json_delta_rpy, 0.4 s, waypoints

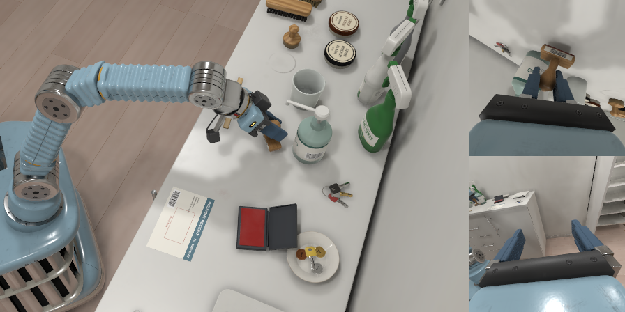R 344 -292 100, 66 74 -13, 74 -67 1, 94. L 294 771 66, 27 65 -71, -96 13 -24, 29. Camera 756 422 945, -43 23 -87, 39 92 5

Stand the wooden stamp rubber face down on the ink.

{"right": {"position": {"x": 0.0, "y": -0.2, "z": 0.0}}, "left": {"position": {"x": 57.5, "y": -40.8, "z": 45.1}, "rotation": {"roll": -0.2, "pitch": 0.1, "yaw": -7.9}, "grip": 0.01}}
